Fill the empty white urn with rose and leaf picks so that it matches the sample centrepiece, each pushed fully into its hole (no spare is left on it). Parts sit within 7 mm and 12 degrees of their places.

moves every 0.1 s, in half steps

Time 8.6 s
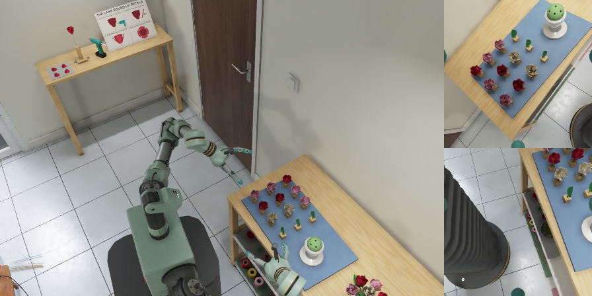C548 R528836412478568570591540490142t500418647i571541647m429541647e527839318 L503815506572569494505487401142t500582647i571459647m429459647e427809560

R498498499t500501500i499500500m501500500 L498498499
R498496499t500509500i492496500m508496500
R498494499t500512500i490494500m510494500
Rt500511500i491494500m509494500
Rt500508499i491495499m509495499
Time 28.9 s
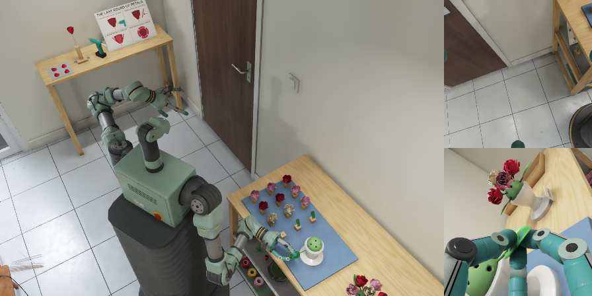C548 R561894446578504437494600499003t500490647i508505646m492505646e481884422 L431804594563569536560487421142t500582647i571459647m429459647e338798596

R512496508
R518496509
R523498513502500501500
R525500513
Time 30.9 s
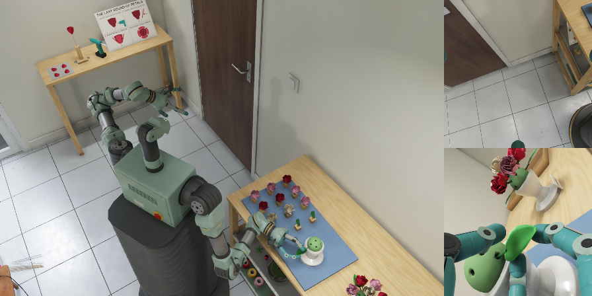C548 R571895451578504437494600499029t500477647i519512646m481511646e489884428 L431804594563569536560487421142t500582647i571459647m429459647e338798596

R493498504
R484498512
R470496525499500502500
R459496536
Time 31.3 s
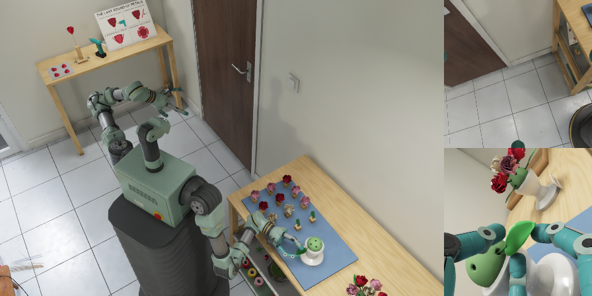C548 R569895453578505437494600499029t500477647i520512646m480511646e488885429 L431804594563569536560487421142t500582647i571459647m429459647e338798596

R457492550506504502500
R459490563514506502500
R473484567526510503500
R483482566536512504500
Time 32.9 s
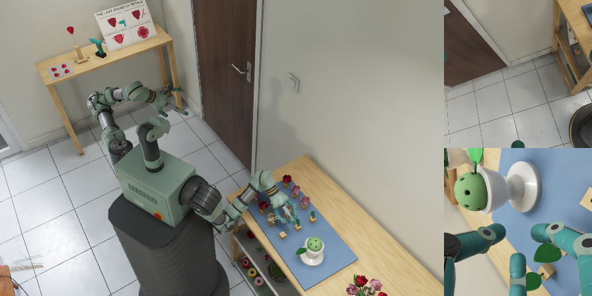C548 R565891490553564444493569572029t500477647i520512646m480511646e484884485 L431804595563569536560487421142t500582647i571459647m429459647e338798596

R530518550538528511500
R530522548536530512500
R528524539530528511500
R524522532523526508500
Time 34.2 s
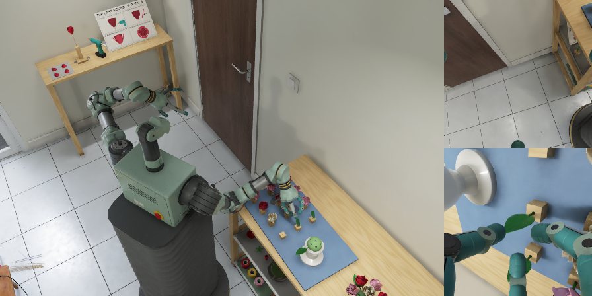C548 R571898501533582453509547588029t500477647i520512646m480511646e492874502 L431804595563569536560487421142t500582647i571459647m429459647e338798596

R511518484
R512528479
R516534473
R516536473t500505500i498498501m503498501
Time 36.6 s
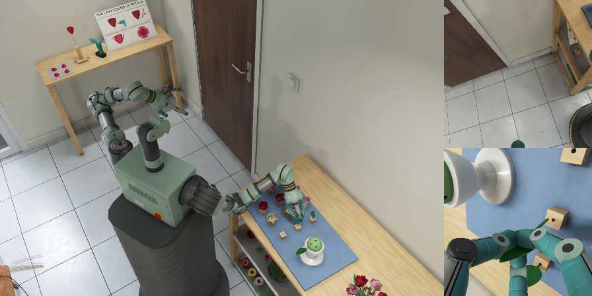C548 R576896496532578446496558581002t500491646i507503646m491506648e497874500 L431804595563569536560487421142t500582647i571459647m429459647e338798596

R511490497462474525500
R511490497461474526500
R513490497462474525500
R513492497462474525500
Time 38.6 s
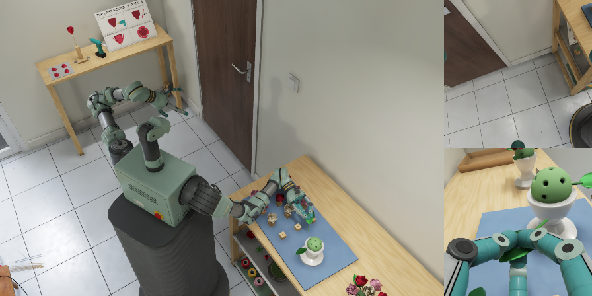C548 R585892493549526417424559474002t500492646i507503646m491506648e512874487 L431804595563569536560487421142t500582647i571459647m429459647e338798596

R509500484474480518500
R508500479480484513500
R507500477487490509500
R504500480
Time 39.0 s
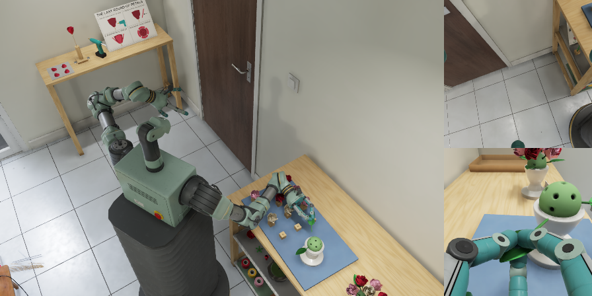C548 R587892491555519419423549459002t500492646i507503646m491506648e513875481 L431804594563569536560487421142t500582647i571459647m429459647e338798596

hold
hold
hold
hold
R502496494
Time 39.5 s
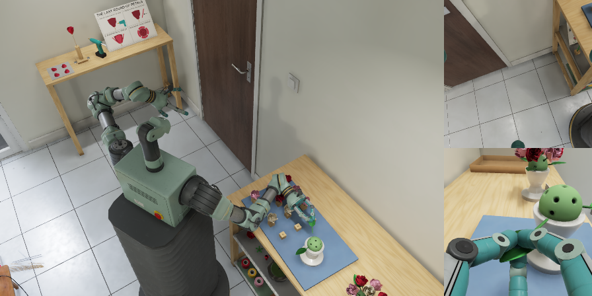C548 R587892490555519419423548458002t500492646i507503646m491506648e513876480 L431804595563569536560487421142t500582647i571459647m429459647e338798596

R503496490500498500500m508494495
R503498482
R503498476
R502498469
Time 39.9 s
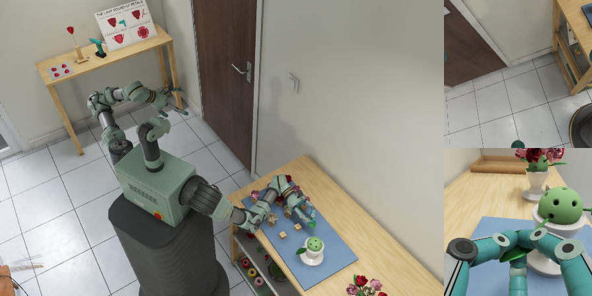C548 R588892487556519419423547457002t500492646i507503646m491506647e513876478 L431804594563569536560487421142t500582647i571459647m429459647e338798596

R501498467
R499500468
R499500468
R498500470
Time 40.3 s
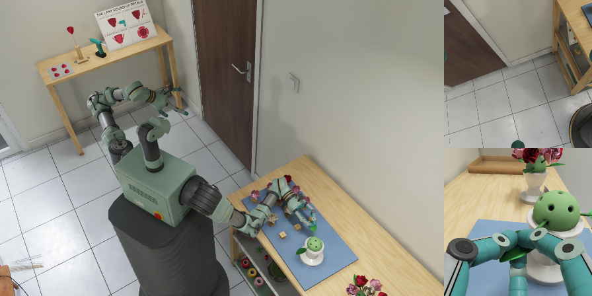C548 R588892483556519420423547457002t500492646i507503646m491506647e513878473 L431804594563569536560487421142t500582647i571459647m429459647e338798596

R500500471
R501500475
R500500479i497500499m506495497
R499502487t500501500i499500500m502498499
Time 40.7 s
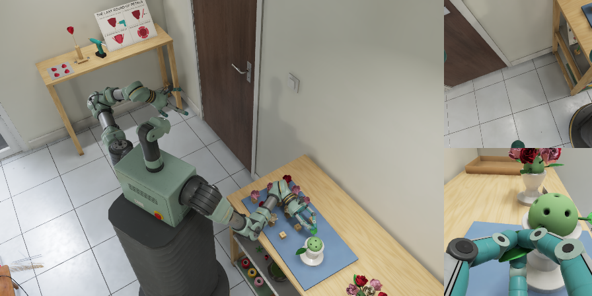C548 R588892479556519420423547457002t500491646i507503646m490505648e513879470 L431804594563569536560487421142t500582647i571459647m429459647e338798596

R500502492t500499500i501500500m499501500
R500506494t500498500i502501500m499502500
R499506496t500496500i503502500m498502500
R499506498t500495500i504503500m497502500
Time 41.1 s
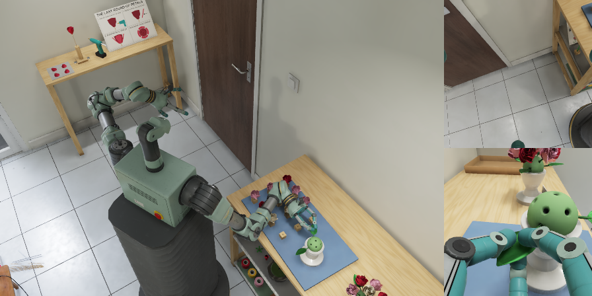C548 R588893479556519419423548457008t500488646i510504646m488507648e513879469 L431804594563569536560487421142t500582647i571459647m429459647e338798596

Rt500488500i511508500m490505499
Rm492504499
hold
hold
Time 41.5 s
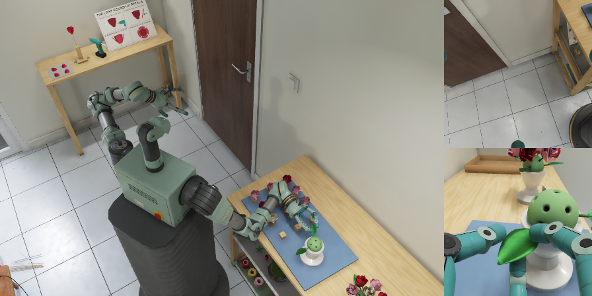C548 R588894479556519419423547457028t500478646i519511646m480511647e513879469 L431804594563569536560487421142t500582647i571459647m429459647e338798596

hold
R494496507502500501500
R487494515
R476490533
R469486545502500501500
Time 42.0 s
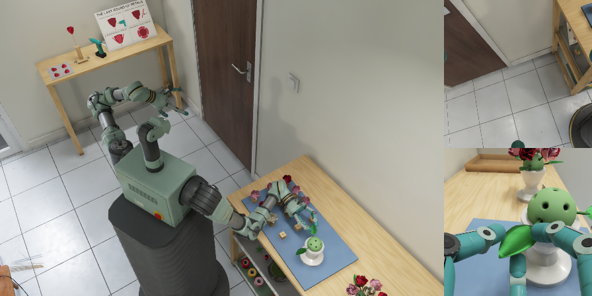C548 R586894481556520420423548458030t500477646i520511646m480511647e512879471 L431804594563569536560487421142t500582647i571459647m429459647e338798596

R468484553509506496500
R472484554517512490500
R483486547526520482500
R491488539533524478500
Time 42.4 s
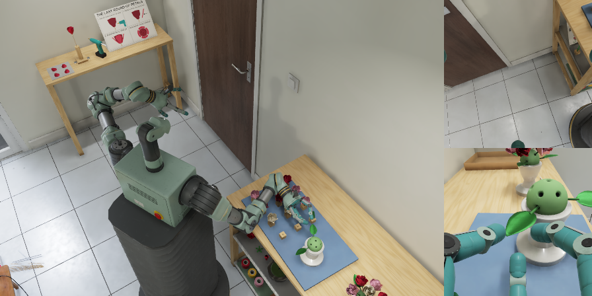C548 R582892489553523419423553465030t500477646i520511646m480511647e508878481 L431804595563569536560487421142t500582647i571459647m429459647e338798596

R497490532536526477500
R500490531538526475500
R502492530538526475500
R504490528538528475500
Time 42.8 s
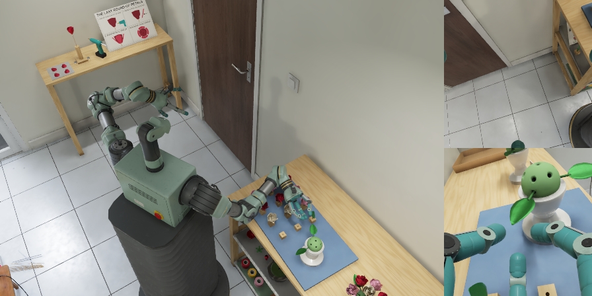C548 R581891495545533417428568488030t500477646i520511646m480511647e508874491 L431804595563569536560487421142t500582647i571459647m429459647e338798596

R506492529538528475500
R509492527538528475500
R509494527538528475500
R509494526540526476500
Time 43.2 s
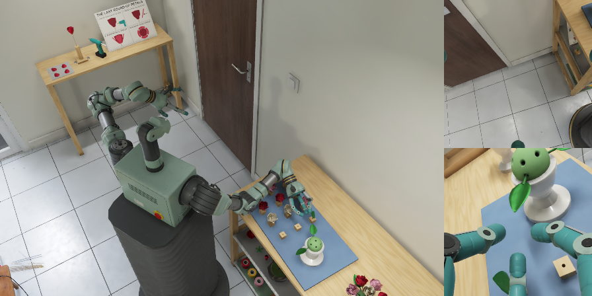C548 R582890500538545419437577513030t500477646i520511646m480511647e509869499 L431804595563569536560487421142t500582647i571459647m429459647e338798596

R509494526540526476500
R509496526538526475500
R511496526538528475500
R514498525538528475500
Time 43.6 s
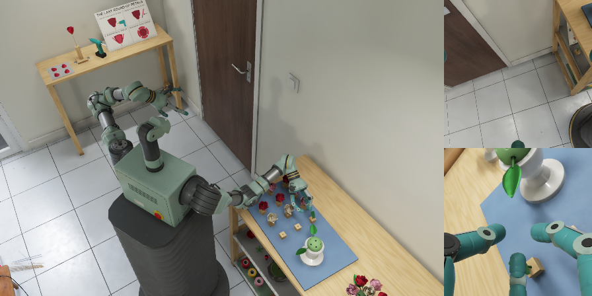C548 R584890504533556424452579538030t500477646i520511646m480511647e510865504 L431804594563569536560487421142t500582647i571459647m429459647e338798596

R514500525538528475500
R514502523538528475500
R514504523538528475500
R515506521538528475500e512484508
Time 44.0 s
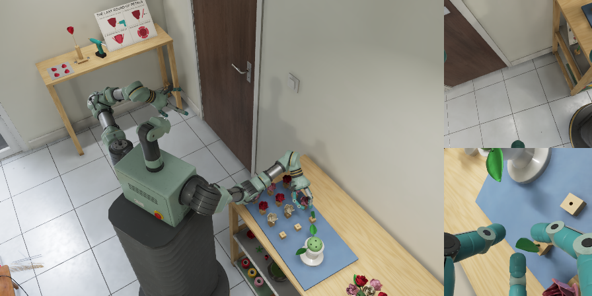C548 R586891509530567432470574560030t500477646i520511646m480511647e511861508 L431804595563569536560487421142t500582647i571459647m429459647e338798596

R516508517538528475500
R517512513538526475500
R516516509538526475500
R515520504538526477500
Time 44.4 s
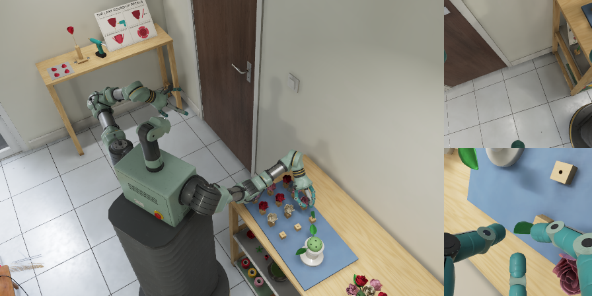C548 R589893512531576442489563577030t500477646i520511646m480511647e512861508 L431804595563569536560487421142t500582647i571459647m429459647e338798596

R513518497533524478500
R510516494528520481500
R508512492521516485500
R504508493515510490500
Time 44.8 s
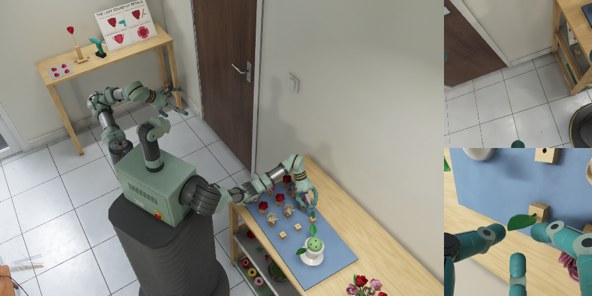C548 R590896512533581451505550587030t500477646i520511646m480511647e511863506 L431804594563569536560487421142t500582647i571459647m429459647e338798596

hold
R501502496
hold
hold
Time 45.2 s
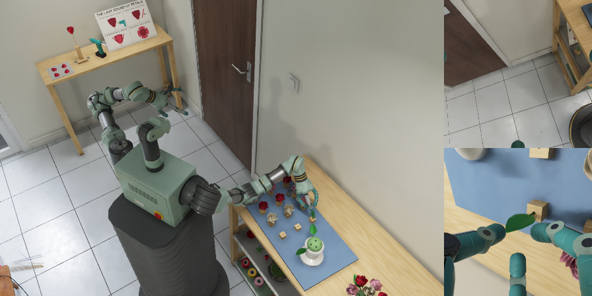C548 R591897512534582454508547588030t500477646i520511646m480511647e511864506 L431804595563569536560487421142t500582647i571459647m429459647e338798596

hold
R502502494
R505506491
R508518486500502500500
R512528479
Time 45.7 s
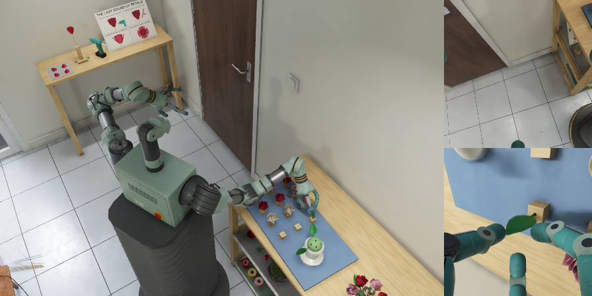C548 R592899511533582453508547588030t500477646i520511646m480511647e511864505 L431804595563569536560487421142t500582647i571459647m429459647e338798596

R513536475
R516538473t500504500i497498500m505498499
R513530477i496498500m505497499
R509522484t500504500
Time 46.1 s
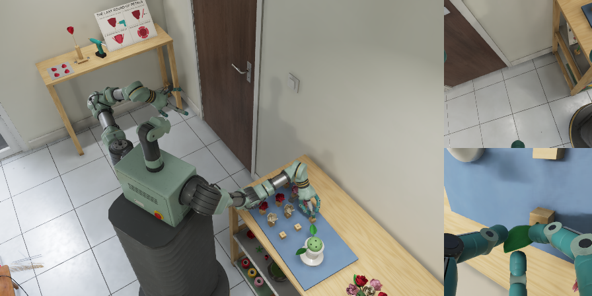C548 R594905507533582453509547588023t500481646i518510646m484510646e513865501 L431804594563569536560487421142t500582647i571459647m429459647e338798596

R505510491t500504500i496498500m504498500
R502504494t500504500i496498500m503498500
R501500496t500504500i496498500m503498500
Rt500504500i496498500m504498500
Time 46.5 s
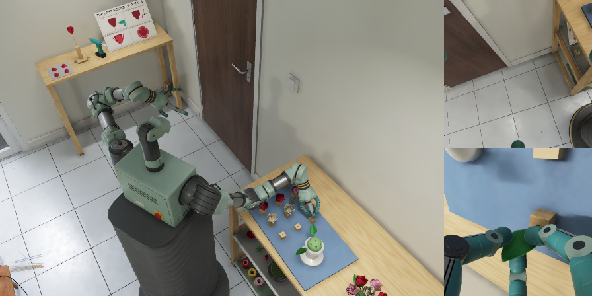C548 R594906507533582453509547588014t500485646i513508647m487507646e513866500 L431804594563569536560487421142t500582647i571459647m429459647e338798596

Rt500504500i496498500m504498500
Rt500504500i496497500m504498500
Rt500504500i496497500m504498500
Rt500501500i499499500m501499500
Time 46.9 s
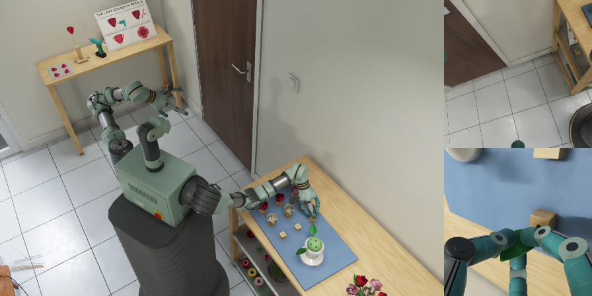C548 R595906507533582453509547588007t500489647i510505647m489506647e514866500 L431804594563569536560487421142t500582647i571459647m429459647e338798596

Rt500503498i495498497m505497497
R499498498499496498500m507496496
R499498498497492497500t500505498i494498497m508495496
R497500497495484496500i495500499
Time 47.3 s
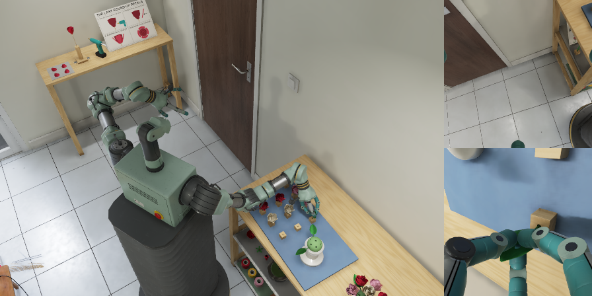C548 R595906506535581453507547588003t500491646i508503645m490506647e513866500 L431804594563569536560487421142t500582647i571459647m429459647e338798596

R497500495493476494500m506496497
R497498495491468493500t500503499
R497498495491464493500
R497498495490460491500
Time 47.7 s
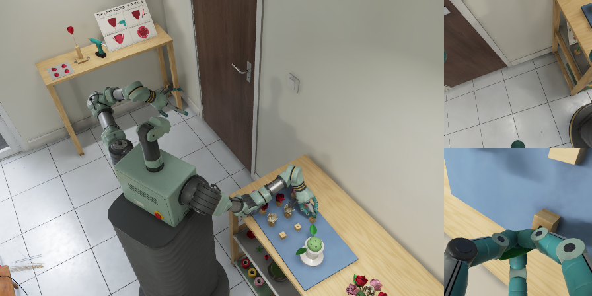C548 R594906506545578456494551586003t500491646i508504646m490506647e510871495 L431804594563569536560487421142t500582647i571459647m429459647e338798596

R497500495490458491500
R497500495491456489500
R497500495491456489500
R498500493491458489500
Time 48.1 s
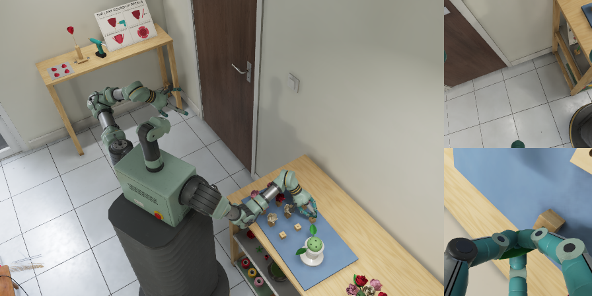C548 R595906506559573464478557580003t500491646i507504646m490506647e506877485 L431804594563569536560487421142t500582647i571459647m429459647e338798596

R496500493491458487500i496502499m506495496
R495500495493458488500
R497500495494456486500
R497500495494456486500
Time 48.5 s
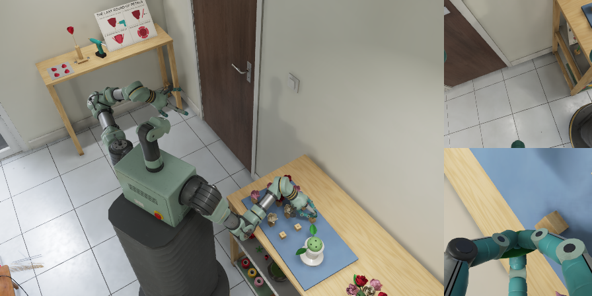C548 R594906506571567476465562570003t500492646i507504646m490506647e504882473 L431804594563569536560487421142t500582647i571459647m429459647e338798596

R498500493494458484500
R498500493494458484500
R498500493496458484500
R498500493497458482500e520492393
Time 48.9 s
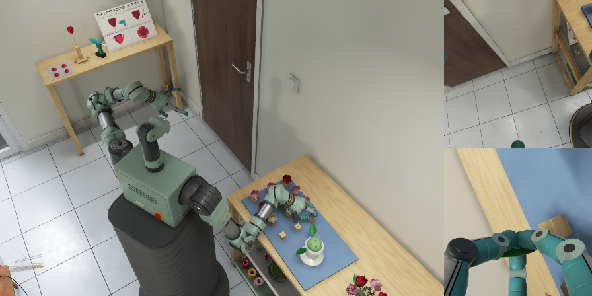C548 R595906505580560491456567559002t500492646i507504646m490505647e505884458 L431804594563569536560487421142t500582647i571459647m429459647e338798596

R498502493499458481500
R498502493500460479500
R500502494500460479500
R500502494500462477500
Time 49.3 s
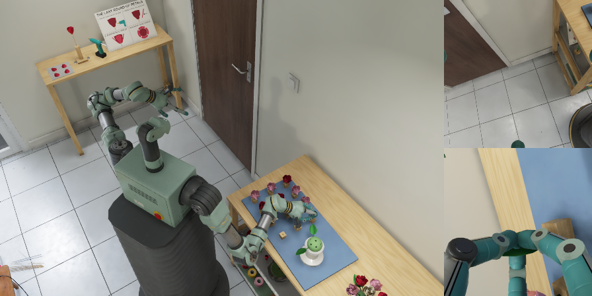C548 R595906505586550509452573549002t500492646i507504646m490505647e508881441 L431804594563569536560487421142t500582647i571459647m429459647e338798596

R500502494501462473500
R498502493504466470500
R497498495505472468500
R497476497506478473500i498502499m508495496
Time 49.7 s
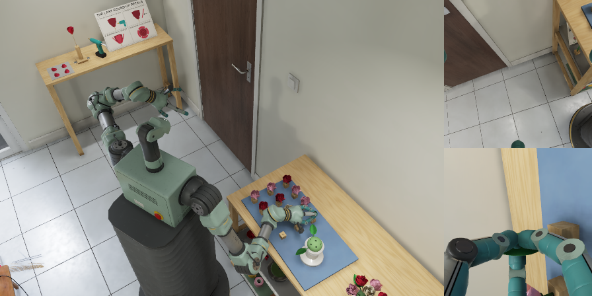C548 R595906505590536525456579542002t500492646i507504646m490505647e510877429 L431804594563569536560487421142t500582647i571459647m429459647e338798596

R499448496505486481500
R506412487505496495500
R515392475506504510500
R525394463506512524500
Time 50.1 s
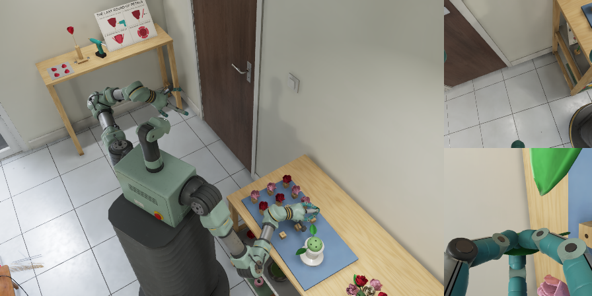C548 R596893503590534528457579544003t500492646i508505646m490505647e512874423 L431804594563569536560487421142t500582647i571459647m429459647e338798596

R528410458506516537500
R530428452508518544500
R531440449509518548500
R533450443509518548500
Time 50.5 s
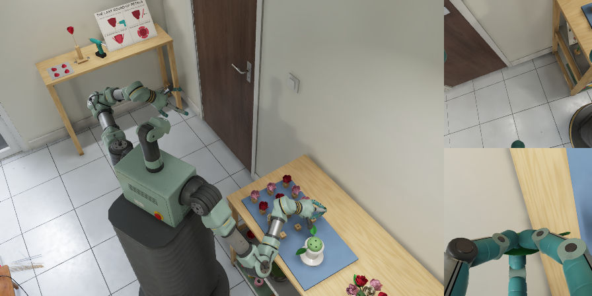C548 R601883495583552521445566552003t500492646i508505646m490505647e520869422 L431804594563569536560487421142t500582647i571459647m429459647e338798596

R533458441509518550500
R534464437509518550500
R535470435509518550500
R534476431509518550500
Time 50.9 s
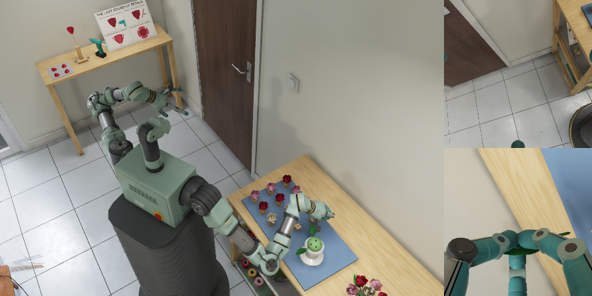C548 R607879485568572516436547560003t500492646i508505646m490505647e528862422 L431804594563569536560487421142t500582647i571459647m429459647e338798596

R535480429509518550500
R533486426509518550500t499501499i497501499m508496495
R531492426509518548500
R528496425509520548500
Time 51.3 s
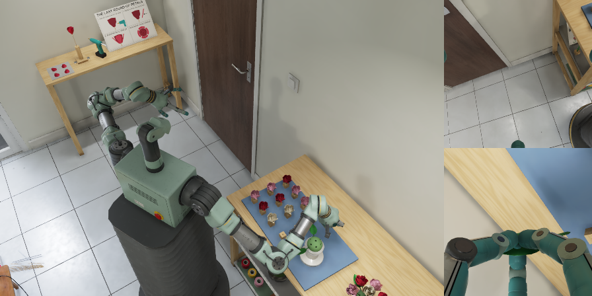C548 R612878474548587514432526568003t500492645i508504646m490505646e535853420 L431804594563569536560487421142t500582647i571459647m429459647e338798596

R526502422509520548500e541442495
R522506421507520550500e539444501
R521512419507518550500
R517518418507518550500
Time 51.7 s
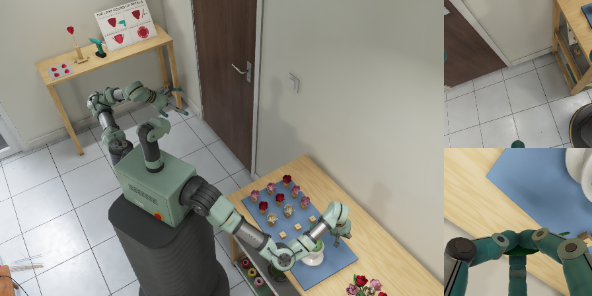C548 R615880462525596514435505576003t500492645i508504646m490505646e541845419 L431804594563569536560487421142t500582647i571459647m429459647e338798596

R513524416505520549500
R505530416505520547500
R498536420503520547500
R486536432503518540500
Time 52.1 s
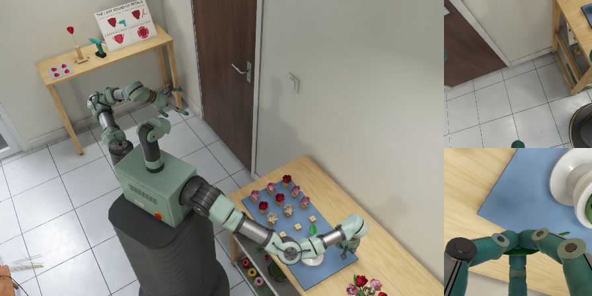C548 R616885449501599516445487582003t500492645i508504646m490505646e547836422 L431804594563569536560487421142t500582647i571459647m429459647e338798596

R478534444500516535500
R475526464501512527500
R476516483499508518500
R481506493
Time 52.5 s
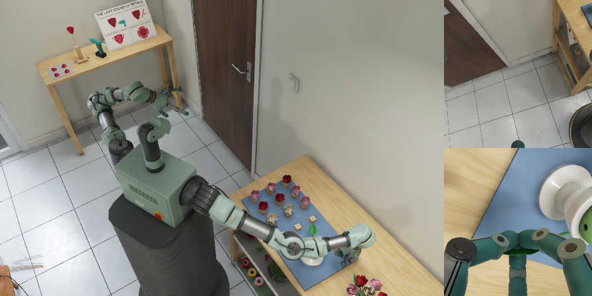C548 R612890444487598517452479585003t500492645i508504646m490505646e550833425 L431804594563569536560487421142t500582647i571459647m429459647e338798596

hold
hold
hold
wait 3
R496494501
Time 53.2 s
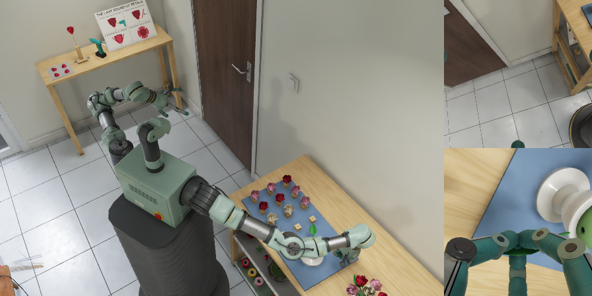C548 R612890444486598516453479586003t500492645i508504646m490505646e550833425 L431804594563569536560487421142t500582647i571459647m429459647e338798596

R493494502
hold
hold
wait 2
R492496500
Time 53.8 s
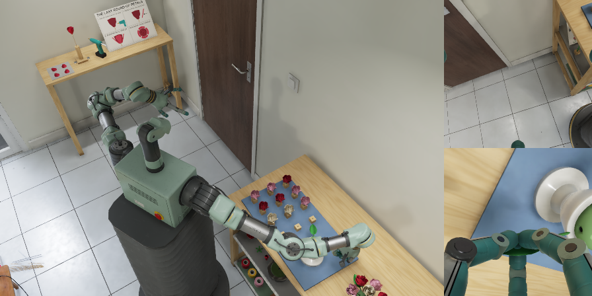C548 R611890444486598516453479586003t500492645i508504646m490505646e549834424 L431804594563569536560487421142t500582647i571459647m429459647e338798596

R487496503
R479496507
R474498511
R469500514
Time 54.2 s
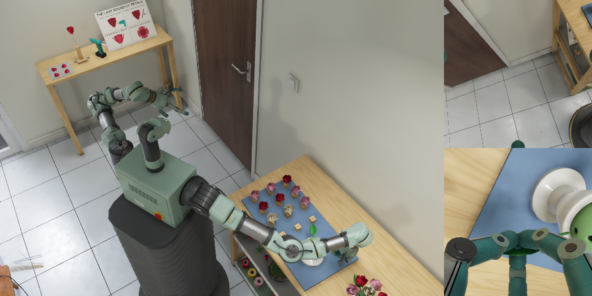C548 R609890445486598516453479586003t500492645i508504646m490505646e548835422 L431804594563569536560487421142t500582647i571459647m429459647e338798596

R468500516502498501500
R468500516
R468500516
R473500513
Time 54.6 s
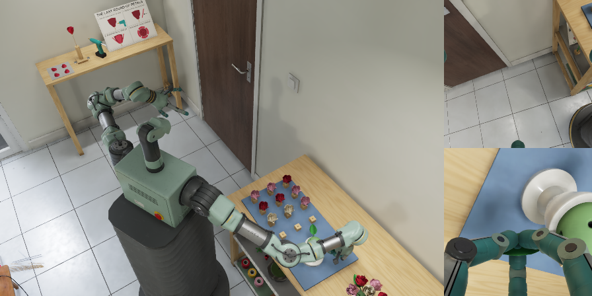C548 R605890447486598516452479585003t500492645i508504646m490505646e545837418 L431804594563569536560487421142t500582647i571459647m429459647e338798596

R478500511m506497497e491514495
R486502506t500501500i499500500m502499499
R489506503t500499500i501501500m500501500
R494508500t500498500i502502500m498502500
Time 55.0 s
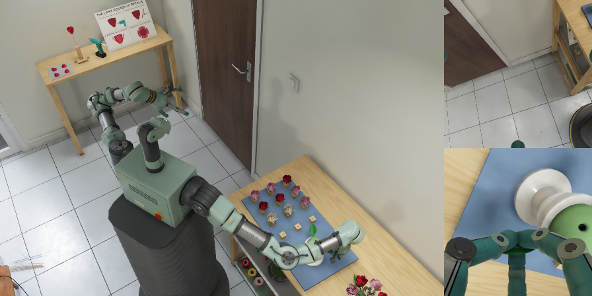C548 R603891449486598517452479585004t500491646i508504646m489505647e544839417 L432804594563569536560487421142t500582647i571459647m429459647e338798596

R496508501t500497500i503502500m498502500
R486486506t500496500i504503501m497503500
R478464512t500489500i510506501m492505500
R481460522
